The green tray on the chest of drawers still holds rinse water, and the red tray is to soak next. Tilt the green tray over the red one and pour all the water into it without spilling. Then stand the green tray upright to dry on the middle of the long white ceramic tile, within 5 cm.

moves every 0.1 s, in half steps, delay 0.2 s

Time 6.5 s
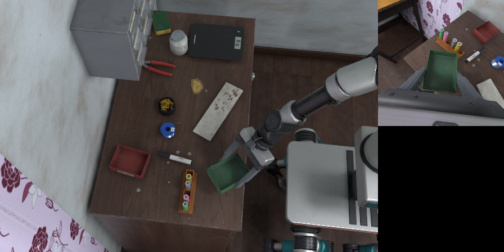C564 R524839370451583473451500587090e615712392

R500494500
R499484502
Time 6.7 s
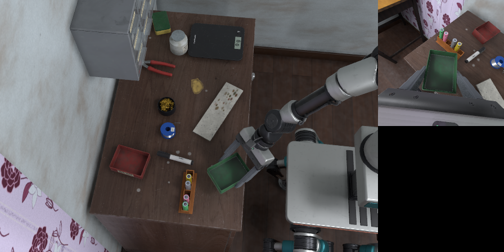C564 R524839370451583473451500587090e615712391

R494466504
R485452508
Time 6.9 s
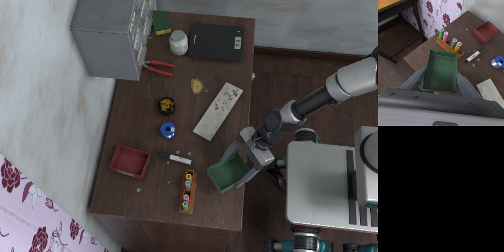C564 R524839370451583473451500587090e615712391

R464442520500502500500
R440438533500504500500
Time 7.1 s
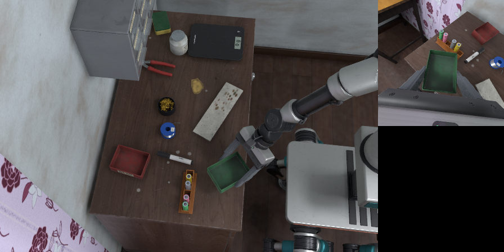C564 R524837370451583473451500587090e616711390

R414450545
R396466555500506500500
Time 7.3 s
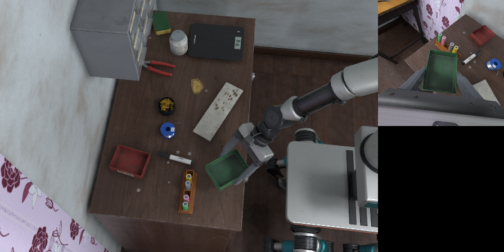C564 R522832371451583473451500587090e618710389

R383484559499506502500
R379496560499506502500
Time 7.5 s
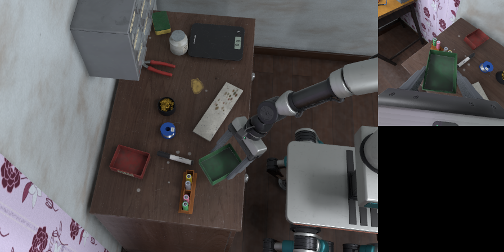C564 R517828373451583473452500588090e617711388

R377506559499506502500
R375514558501506503500
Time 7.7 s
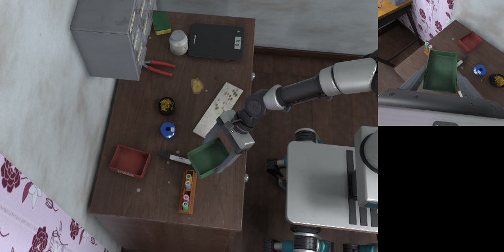C564 R506825379451583474453500588090e611714388

R376520556501508503500
R377524554
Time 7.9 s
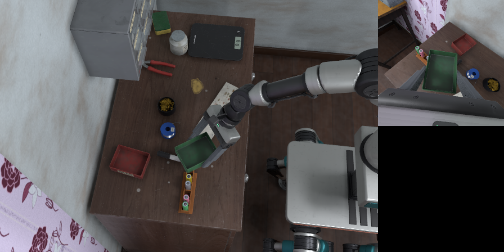C564 R495825384451583474455501589090e603718389

R377528550499506502500
R379534549499506502500
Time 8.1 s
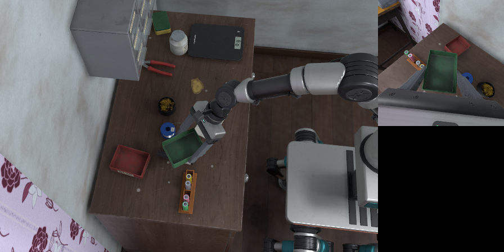C564 R484827389450583476456500590090e595725390

R385538545501506503500
R396542541501506503500
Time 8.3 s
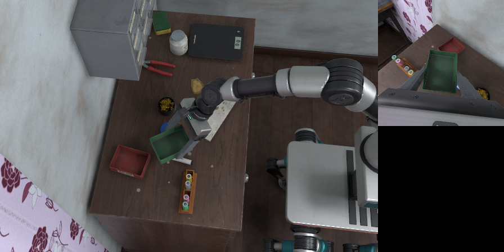C564 R474829393450583476458500591090e587732392

R416544531
R439546522
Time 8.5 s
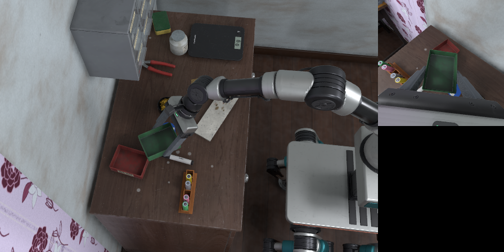C564 R464833397450583477459501591090e579742393

R463538513
R479528508
